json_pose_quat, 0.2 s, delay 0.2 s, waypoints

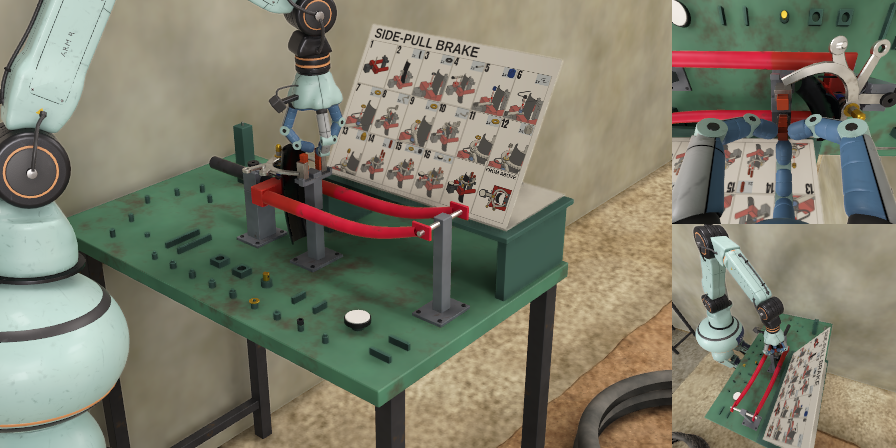R 375 -273 203, 0 -2 -100, 68 74 -1, 13, tips 0 -16 131, 12 7 130, -12 6 130. Base. Camera -977 -1106 826, 78 46 -43, 50 -87 -3
{"arm": {"position": [0.375, -0.273, 0.203], "rotation": [0.005, 0.363, 0.932, -0.007], "gripper": 0.013, "thumb": [0.000, -0.016, 0.131], "index": [0.012, 0.007, 0.130], "middle": [-0.012, 0.006, 0.130]}, "base": [0.000, 0.000, 0.000]}

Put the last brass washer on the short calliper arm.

{"arm": {"position": [0.371, -0.275, 0.218], "rotation": [0.002, 0.359, 0.933, -0.002], "gripper": 0.019, "thumb": [0.000, -0.018, 0.132], "index": [0.015, 0.008, 0.132], "middle": [-0.015, 0.008, 0.131]}}
